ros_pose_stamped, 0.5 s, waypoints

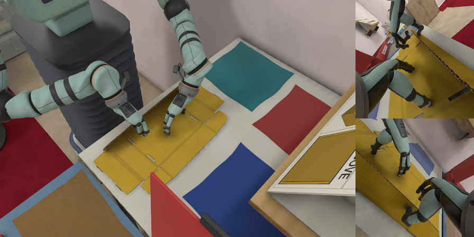R 410 -83 39, 0 0 -100, 100 3 0, 27, tips 16 12 90, 13 67 92, 5 37 63. L 460 37 14, 1 -2 -100, -17 99 -2, 81, tips 13 6 104, 18 -89 104, 4 -91 105. Base. Camera 851 -334 780, -42 41 -81, 71 71 -1
right_pose: {position: {x: 0.4096, y: -0.0829, z: 0.0388}, orientation: {x: -0.698, y: -0.716, z: 0.002, w: 0.000}}
right_gripper: {position: 0.0275}
right_thumb: {thumb_x: 0.0158, thumb_y: 0.0117, thumb_z: 0.0902}
right_index: {index_x: 0.0131, index_y: 0.0670, index_z: 0.0915}
right_middle: {middle_x: 0.0052, middle_y: 0.0366, middle_z: 0.0626}
left_pose: {position: {x: 0.4599, y: 0.0372, z: 0.0135}, orientation: {x: -0.084, y: 0.996, z: -0.009, w: 0.003}}
left_gripper: {position: 0.0806}
left_thumb: {thumb_x: 0.0133, thumb_y: 0.0059, thumb_z: 0.1036}
left_index: {index_x: 0.0178, index_y: -0.0889, index_z: 0.1039}
left_middle: {middle_x: 0.0038, middle_y: -0.0906, middle_z: 0.1052}
base: {forward: 0.0000, left: 0.0000, turn_left: 0.000}

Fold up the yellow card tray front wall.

right_pose: {position: {x: 0.4117, y: -0.0839, z: 0.0379}, orientation: {x: -0.699, y: -0.716, z: 0.003, w: 0.000}}
right_gripper: {position: 0.0259}
right_thumb: {thumb_x: 0.0141, thumb_y: 0.0124, thumb_z: 0.0891}
right_index: {index_x: 0.0132, index_y: 0.0664, index_z: 0.0920}
right_middle: {middle_x: 0.0052, middle_y: 0.0366, middle_z: 0.0627}
left_pose: {position: {x: 0.4587, y: 0.0387, z: 0.0080}, orientation: {x: -0.081, y: 0.997, z: -0.003, w: 0.000}}
left_gripper: {position: 0.0802}
left_thumb: {thumb_x: 0.0133, thumb_y: 0.0059, thumb_z: 0.1026}
left_index: {index_x: 0.0180, index_y: -0.0891, index_z: 0.1046}
left_middle: {middle_x: 0.0048, middle_y: -0.0845, middle_z: 0.1062}
base: {forward: 0.0003, left: 0.0000, turn_left: 0.000}
